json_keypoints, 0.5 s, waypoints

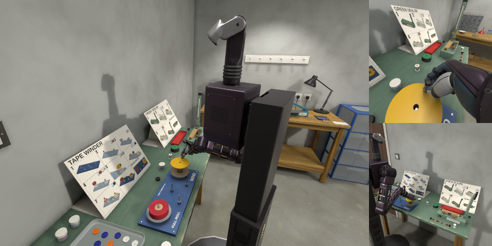R 331 -84 117, 50 28 -82, 48 -88 -1, 8, tips 13 29 104, 20 48 106, 5 50 105, -9 35 47, -18 35 43. Base. Camera -209 622 686, 56 -74 -38, -80 -60 1
{"arm": {"points": [271.1, -118.1, 215.3, 324.1, -72.0, 117.1, 337.5, -96.3, 116.8], "thumb": [12.6, 28.8, 104.4], "index": [19.6, 48.5, 105.5], "middle": [5.3, 49.8, 105.2], "ring": [-8.7, 35.1, 47.2], "little": [-18.2, 34.7, 43.1]}, "base": [0.0, 0.0, 0.000]}

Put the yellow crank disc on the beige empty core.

{"arm": {"points": [271.8, -118.1, 210.8, 326.5, -75.2, 112.5, 336.2, -92.7, 112.3], "thumb": [14.6, 47.1, 97.4], "index": [18.1, 39.1, 101.5], "middle": [4.8, 40.8, 101.3], "ring": [-8.9, 35.3, 47.0], "little": [-17.7, 33.9, 43.7]}, "base": [0.2, 0.2, 0.000]}
